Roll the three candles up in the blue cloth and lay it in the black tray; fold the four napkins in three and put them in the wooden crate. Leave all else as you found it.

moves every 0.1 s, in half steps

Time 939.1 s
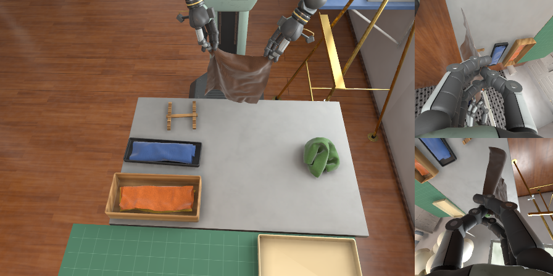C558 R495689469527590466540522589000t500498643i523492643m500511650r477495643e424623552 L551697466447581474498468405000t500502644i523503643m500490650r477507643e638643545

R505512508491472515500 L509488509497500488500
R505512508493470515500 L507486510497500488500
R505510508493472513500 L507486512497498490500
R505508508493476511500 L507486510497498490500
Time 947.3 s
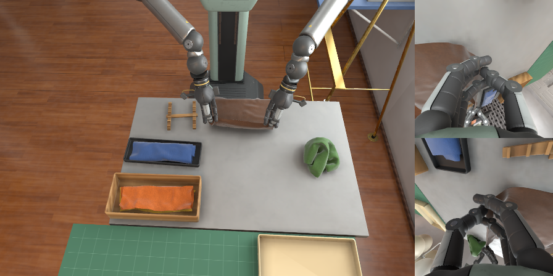C558 R494752434518588455506544589000t500499643i523492643m500512650r477495643e435658519 L553753429467585460495456410000t500502643i523503643m500490650r477507643e620665516

R500518526490500501500e480520499 L500518530492500501500
R500518526492500501500e478524500 L500516532490500501500
R500516526492500499500e478520502 L500514532490500501500e529520512
R502514526490500501500e484514501 L500514532492500501500e529528512
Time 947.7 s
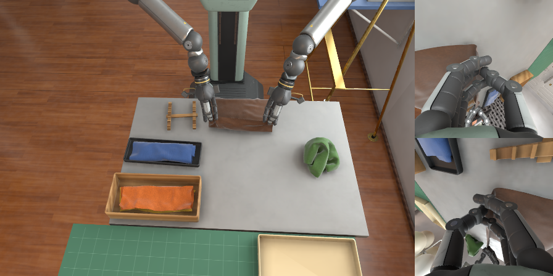C558 R494756440517584449506551586000t500499643i523492643m500512650r477495643e430662520 L553757436466582453495449414000t500502643i523503643m500490650r477507643e626668519

R502514526490500501500 L502516534492500501500e527528512
R502514528492500501500 L502514532492500501500
R500512528492500501500 L500514532492500501500
R500512526490500501500 L500512534490500501500
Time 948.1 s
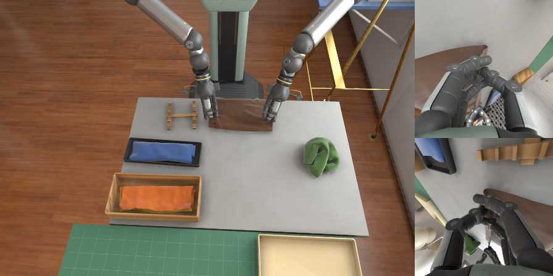C558 R494759445517581443505557582000t500499643i523492643m500512650r477495643e427663520 L554760442466579448495444417000t500502643i523503643m500490650r477507643e632672523

R500512526492500501500 L502512534492500501500
R500510528492500501500 L502512534492500501500
R500510528492500501500 L500512534492500499500
R502510526492500499500 L500510532492500501500
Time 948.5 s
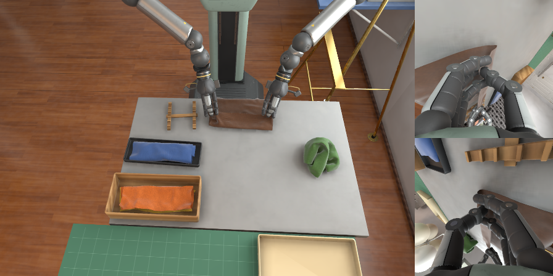C558 R495762450516577438505562579000t500499643i523492643m500512650r477495643e425665521 L554763449466575444495439421000t500502643i523503643m500490650r477507643e637675526

R502508522494500498500 L500508528494502500500
R499506516496500500500 L500506522494502500500
R499504512496500500500 L499504516496500500500
hold
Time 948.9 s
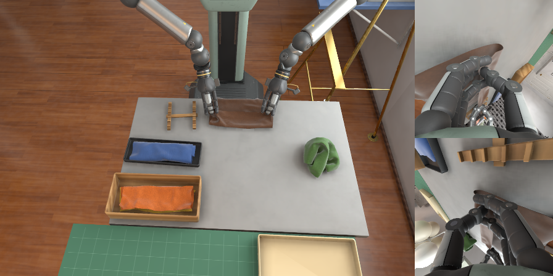C558 R495764453517575436506564576000t500499643i523492643m500512650r477495643e423666521 L554764453466573441495436423000t500502643i523503643m500490650r477507643e640677529

R500498504
hold
hold
hold
hold
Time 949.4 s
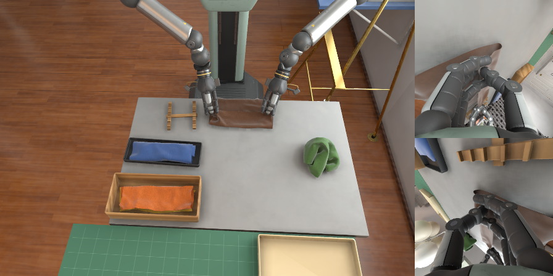C558 R495763453517575436506564576000t500499643i523492643m500512650r477495643e423666521 L554764453466573441495436423000t500502643i523503643m500490650r477507643e640678529

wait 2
R498498504 L500498504
Rt500506496i500505501m500486494r500504501 L500498506t500493496i500497501m500514494r500496501
R498498506t500501500i500508503m500489496r500506503 L500496506t500499499i500495502m500510495r500492502
R498496506500500502500t500493502i500515504m500495497r500512504 L498496506t500507501i500490503m500503496r500486503
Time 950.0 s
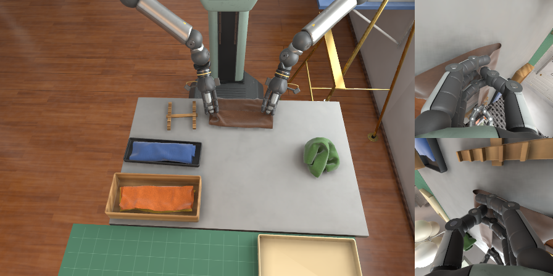C558 R495763454517575436505564576000t500498643i523497644m500512650r477498645e423666521 L555764454466573441495436423000t500502643i523500644m500489650r477502644e640678529

R498496506t500495502i500509503m500492497r500508503 L498496506498500500500t500505502i500494503m500506497r500491503
R501496508t500491502i500509502m500495496r500508501 L500496506t500508502i500493502m500504496r500492502
R501496508t500495501i500503501m500493496r500502500 L501498508t500506501i500497501m500505497
R499494510t500493500i500505500m500498496r500505500 L501496510t500509500i500494500m500500497r500494500
